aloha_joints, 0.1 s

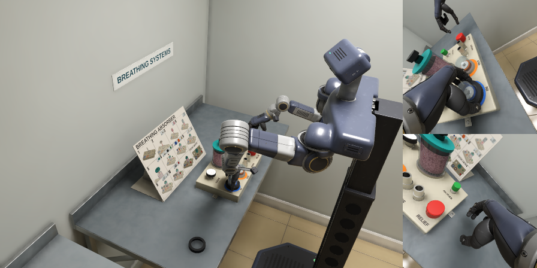R joints 96 45 -94 118 46 -70 2, 413 -279 929, 0 1 -100, 97 25 0, 50, tips 15 14 124, 24 79 125, 7 80 125, -9 40 66, -21 39 59. L joints 31 105 -143 104 7 10 75, 390 91 886, 1 0 -100, -18 98 0, 60, tips 16 -9 124, 21 -83 125, 4 -85 125, -12 -79 122, -28 -80 109. Torso joints 628. Base. Camera 50 1197 1928, 35 -75 -56, -90 -44 3
[0.539, 1.825, -2.500, 1.813, 0.116, 0.169, 1.309, 0.62, 0.016, -0.009, 0.124, 0.021, -0.083, 0.125, 0.004, -0.085, 0.125, -0.012, -0.079, 0.122, -0.028, -0.080, 0.109, 1.677, 0.782, -1.638, 2.055, 0.807, -1.214, 0.041, 0.52, 0.015, 0.014, 0.124, 0.024, 0.079, 0.125, 0.007, 0.080, 0.125, -0.009, 0.040, 0.066, -0.021, 0.039, 0.059, 0.628, 0.000, 0.000, 0.000]

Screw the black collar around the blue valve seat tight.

[0.501, 1.778, -2.445, 1.624, -0.203, 0.567, 1.291, 0.47, 0.016, -0.030, 0.122, 0.021, -0.072, 0.124, 0.004, -0.080, 0.124, -0.012, -0.077, 0.121, -0.028, -0.081, 0.109, 1.678, 0.782, -1.638, 2.055, 0.807, -1.214, 0.041, 0.52, 0.015, 0.014, 0.124, 0.024, 0.079, 0.125, 0.007, 0.079, 0.125, -0.010, 0.040, 0.065, -0.021, 0.039, 0.058, 0.628, 0.000, 0.000, 0.000]
